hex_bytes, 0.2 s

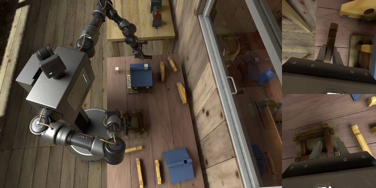R -46 1345 398, 59 81 5, 8 0 -100, 47. L 30 1371 1022, 42 91 -3, -7 0 -100, 22. Base. Camera 1428, 1 90 44, 100 -1 0

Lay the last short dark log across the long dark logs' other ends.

80F9406AB83A7D27AE9319A7873667800800800FF6800800800
